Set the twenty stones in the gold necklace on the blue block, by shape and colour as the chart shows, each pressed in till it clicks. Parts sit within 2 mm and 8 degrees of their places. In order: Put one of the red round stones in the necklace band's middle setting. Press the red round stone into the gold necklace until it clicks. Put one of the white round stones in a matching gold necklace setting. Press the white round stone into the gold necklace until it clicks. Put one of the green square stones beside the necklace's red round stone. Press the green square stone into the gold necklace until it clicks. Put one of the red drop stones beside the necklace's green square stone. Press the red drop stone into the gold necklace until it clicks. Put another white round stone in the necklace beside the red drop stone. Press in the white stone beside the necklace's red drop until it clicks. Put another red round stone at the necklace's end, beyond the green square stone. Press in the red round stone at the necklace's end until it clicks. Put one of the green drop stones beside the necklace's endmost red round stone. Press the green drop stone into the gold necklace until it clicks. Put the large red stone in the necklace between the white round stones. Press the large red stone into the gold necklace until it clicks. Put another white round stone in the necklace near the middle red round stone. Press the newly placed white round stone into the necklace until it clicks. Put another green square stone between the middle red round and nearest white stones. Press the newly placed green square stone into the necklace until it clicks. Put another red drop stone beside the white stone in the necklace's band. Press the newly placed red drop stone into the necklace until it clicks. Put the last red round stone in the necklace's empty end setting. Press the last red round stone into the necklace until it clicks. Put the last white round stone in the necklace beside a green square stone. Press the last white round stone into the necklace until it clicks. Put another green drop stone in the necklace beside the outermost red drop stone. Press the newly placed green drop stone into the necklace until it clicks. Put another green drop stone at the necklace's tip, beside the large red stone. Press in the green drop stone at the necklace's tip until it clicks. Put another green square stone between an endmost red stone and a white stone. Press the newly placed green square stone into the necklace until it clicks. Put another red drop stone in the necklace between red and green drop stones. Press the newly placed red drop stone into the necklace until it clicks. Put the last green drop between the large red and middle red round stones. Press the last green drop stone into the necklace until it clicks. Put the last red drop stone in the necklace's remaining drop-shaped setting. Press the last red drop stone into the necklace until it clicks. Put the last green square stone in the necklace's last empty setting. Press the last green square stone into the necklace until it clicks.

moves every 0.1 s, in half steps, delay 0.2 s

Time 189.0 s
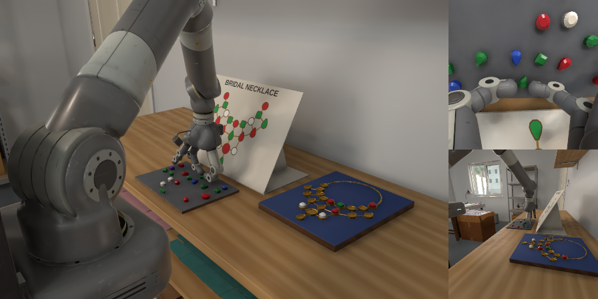C521 R481628525496600506441493580015t500479658i530622659m500518660r470624657e479496445

hold
Rt500505500i500503498m500495500
hold
Rm500495500
Rt500504500m500495500
Rt500500499m500499499
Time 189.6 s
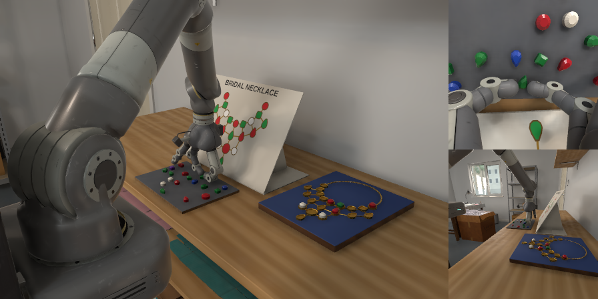C521 R481628525496600506441493580009t500482658i530623658m500515660r470624657e479496445

Ri500496503m500498499r500496503
R500498500i500494505m500498498r500494505
R500494500t500502499i500494505m500497499r500493506
R500484500i500496504
R500474500i500495504r500495504
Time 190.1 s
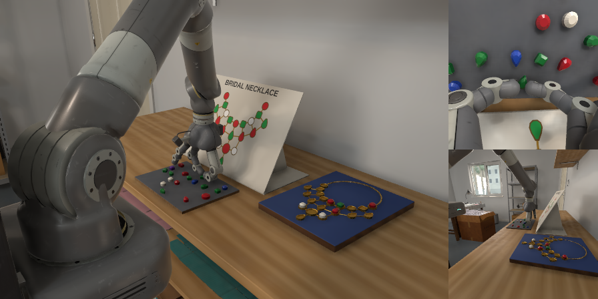C521 R481628525496600506441493580007t500483658i530620660m500513660r470620660e479496445

R503472490500506500500
R509476474500516500500
R519482450500530500500
R525490427500546500500
R531492405500558500500
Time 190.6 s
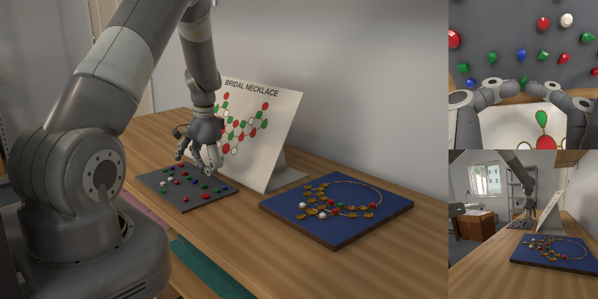C521 R482622521496600506448493585006t500483658i530615665m500513660r470615665e478491441

R531490390499566502500
R533488381497570500500
R539492381497570500500
R546496387499568502500
R560498393497570500500
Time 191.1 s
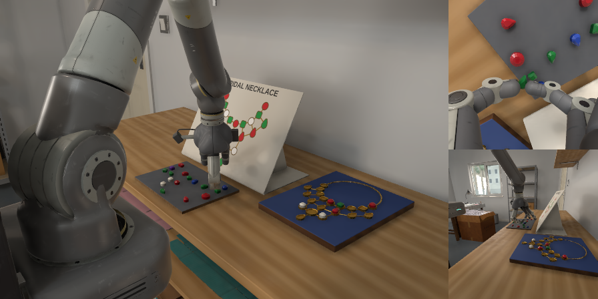C521 R491619493500600507505493600006t500483658i530615665m500513660r470615665e474477427

R575498406497570500500
R589500421498570499500
R604500434498572499500
R609502446497572500500
R614502458498574499500
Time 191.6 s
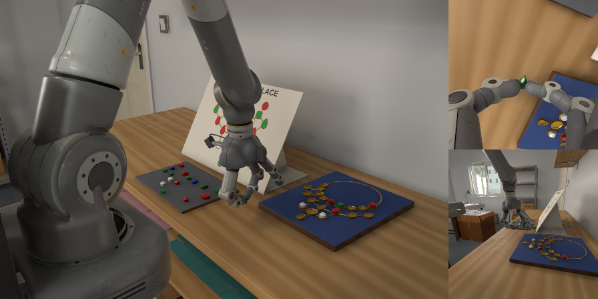C521 R511619467505600506567493574006t500483658i530615665m500513660r470615665e473470415

R620502471498574499500
R623502479498574499500
R625504486500572500500
R624504493500572497500
R625504499500572497500
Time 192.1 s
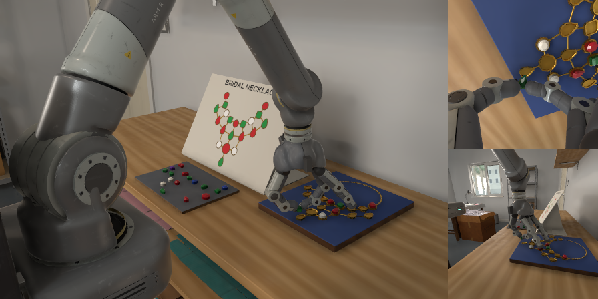C521 R544619457506600500599494511006t500483658i530615665m500513660r470615665e483476419

R615504507500568497500
R607504510500562497500
R585504512501550498500
R562502508501536498500
R537500506500522497500
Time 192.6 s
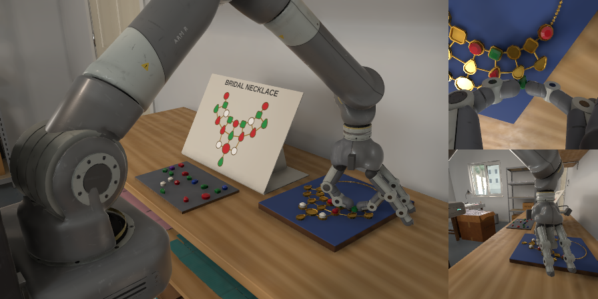C521 R576620458505600496586494449006t500483658i530615665m500513660r470615665e497492430

R516500503
hold
hold
hold
R497506500501500498500
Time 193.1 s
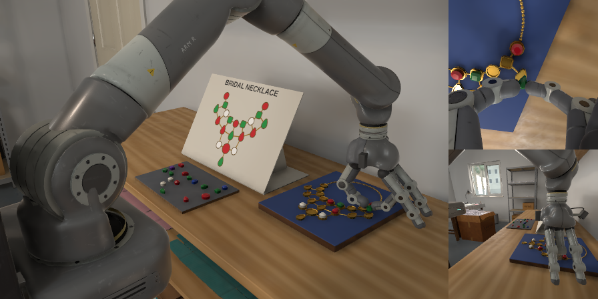C521 R583621459505600495578493437006t500483658i530615665m500513660r470615665e501499433

R497514500
R498516499
R501512498
R500508500
R500508500
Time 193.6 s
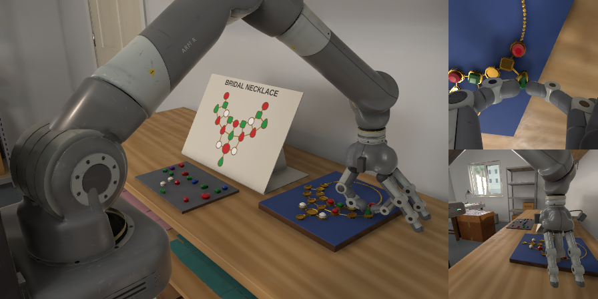C521 R582623459506600496578493438006t500483658i530615665m500513660r470615665e501499433

hold
hold
hold
R500502500t500501500
Rm500499500
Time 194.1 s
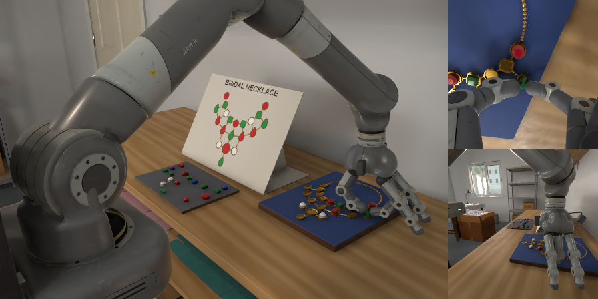C521 R582625459506600496578493438006t500483658i530615665m500513660r470615665e502500433

Rt500499500m500501500
R500498500t500498500m500502500
R501492498t500496500m500504500
R503488497i500501499m500505500r500501499
R512488492i500505496r500505496
R520490486t500499500i500508494r500507494
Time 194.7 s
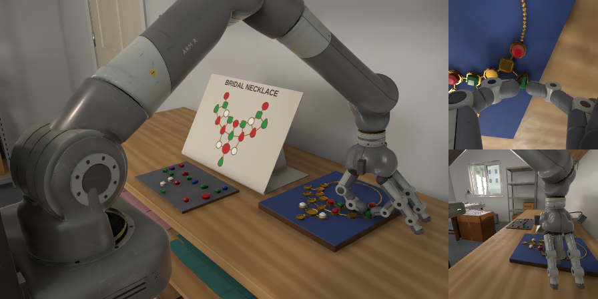C521 R582624459506600496578493438009t500482658i530615665m500515660r470615665e501500433

R520496486i500508494r500508494
R513504490
R505512497i500502498r500503497
R500520500i500501499r500501499
R497522500
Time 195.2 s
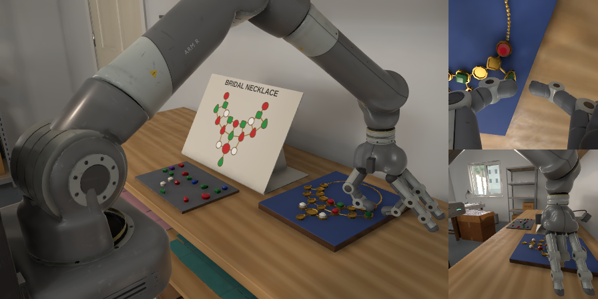C521 R586622456506600496578493438016t500480658i530623658m500518660r470624658e504500432

R498524499r500504496
R500522497r500504496
Rt500497505
Rt500496506r500504496
Rt500496507
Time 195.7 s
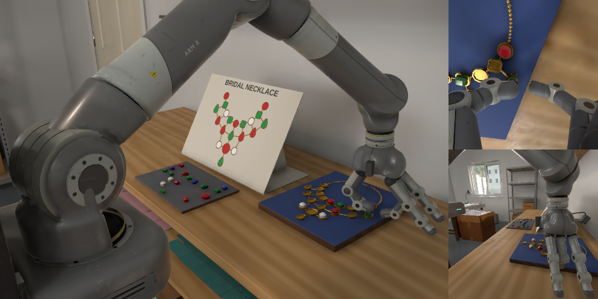C521 R586624457506600497578493438013t500482654i530624657m500518660r470622660e504501432

Rt500491508m500504500
R503514497t500489508
R503508497t500488508
R498502499t500488508
R494494500t500489507
R478492507t500489506
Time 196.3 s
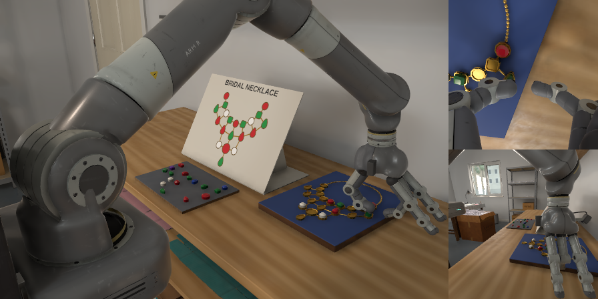C521 R587623456506600497578493437020t500478657i530624657m500522660r470622660e504501431

R461490514t500492503
R438494523500498500500t500496501
R420496529t500505496
R404496536499498502500t500507496
R391494541499498502500t500507496
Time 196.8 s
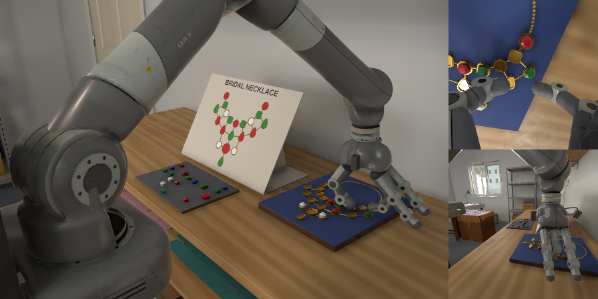C521 R576621460506600496578493438031t500468662i530624657m500522661r470622660e499496432

R387494540500498500500
R387494540500496500500
R387496540
R388498541499498502500
R390500540499498502500
